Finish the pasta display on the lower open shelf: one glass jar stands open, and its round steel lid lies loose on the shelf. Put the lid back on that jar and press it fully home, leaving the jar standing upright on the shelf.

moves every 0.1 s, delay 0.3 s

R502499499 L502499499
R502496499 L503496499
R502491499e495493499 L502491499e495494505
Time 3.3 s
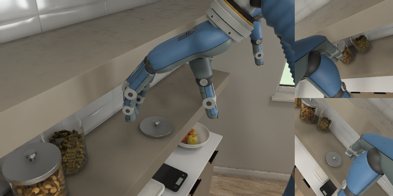C530 R583585470500600500402500518154t526483696i537667699m507668700r478668694e671575538 L515579377500600500598500482153t526517696i537333698m507332700r478331694e606571301

R502483499e495485499 L502483499e495486505
R502475499e495477499 L502475499e495478505
R502469499e495473497 L502469499e495475508
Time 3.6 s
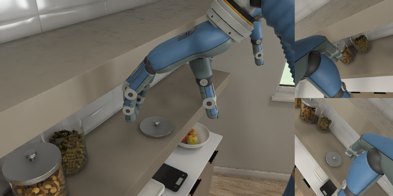C530 R583585470500600500402500518154t526483696i537667699m507668700r478668694e671575538 L515579377500600500598500482153t526517696i537333698m507332700r478331694e607571301

R502466499e495472496 L502466499e495474510
R502468499e495472497 L502468499e495474508
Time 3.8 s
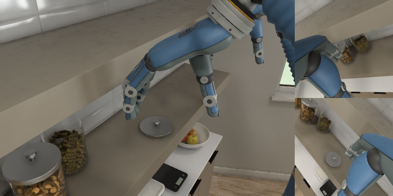C530 R583582470500600500402500518154t526483696i537667699m507668700r478668694e671573538 L515577377500600500598500482153t526517696i537333698m507332700r478331694e607569302

R502470499e495473498 L502470499e495475506
R501472499e495474499 L502473499e495475504
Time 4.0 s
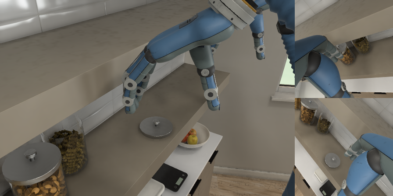C530 R583577470500600500402500518154t526483696i537667699m507668700r478668694e671568537 L515572377500600500598500482153t526517696i537333698m507332700r478331694e607564302

R501472499e495474499 L502472499e496475505
R501472498e495474499 L502472499e496475505
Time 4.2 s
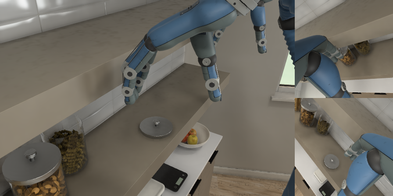C530 R583572470500600500402500518154t526483696i537667699m507668700r478668694e671563537 L515566377500600500598500482153t526517696i537333698m507332700r478331694e607559303

R502473498e496474499 L502473499e496475504
R502473499e496474499 L502473499e495476504
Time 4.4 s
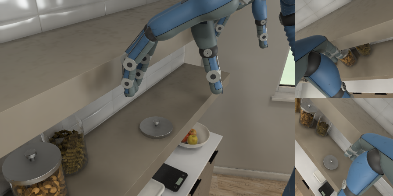C530 R583567470500600500402500518154t526483696i537667699m507668700r478668694e671558537 L515561377500600500598500482153t526517696i537333698m507332700r478331694e607555303

R503474499e496475500 L502474498e495476503
R502478499e495477502 L502478498e495477500
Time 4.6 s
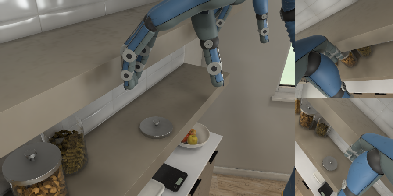C530 R583562470500600500402500518154t526483696i537667699m507668700r478668694e671554537 L515557377500600500598500482153t526517696i537333698m507332700r478331694e607550303

R502485499e495484502 L502485499e495484500
hold
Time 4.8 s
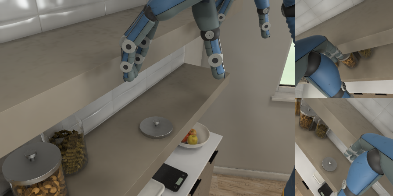C530 R583558470500600500402500518154t526483696i537667699m507668700r478668694e671549537 L515552377500600500598500482153t526517696i537333698m507332700r478331694e607545303

hold
hold
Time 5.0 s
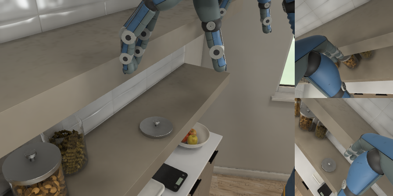C530 R583554470500600500402500518154t526483696i537667699m507668700r478668694e671544537 L515548377500600500598500482153t526517696i537333698m507332700r478331694e607541302

hold
hold
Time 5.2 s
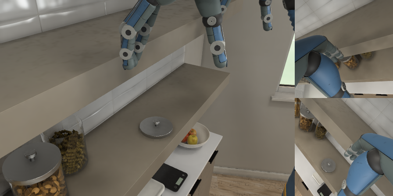C530 R583552470500600500402500518154t526483696i537667699m507668700r478668694e671542538 L515546377500600500598500482153t526517696i537333698m507332700r478331694e607538301

hold
Ri499500500m500498500
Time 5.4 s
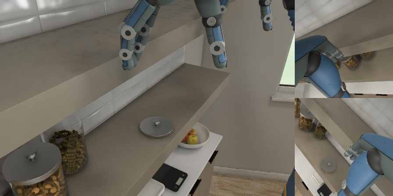C530 R583552470500600500402500518154t526483696i537667699m507668700r478668694e671542538 L515547377500600500598500482153t526517696i537333698m507332700r478331694e607538301

Ri497500500m500477499r500487502
Ri493500499m501436480r500441493
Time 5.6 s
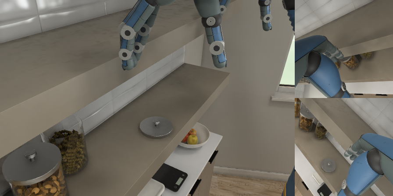C530 R583552470500600500402500518154t526483696i537667699m507668700r478668694e671542538 L515547377500600500598500482153t526517696i537333698m507332700r478331694e607538301

Ri491500499m502414444r502402452
Rm503432426r503417421
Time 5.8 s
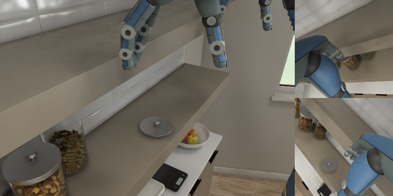C530 R583552470500600500402500518154t526483696i537667698m507668700r478668694e671542538 L515547377500600500598500482153t526517696i537333698m507332700r478331694e607538301

Rm502468444r503459429
Rr502492463
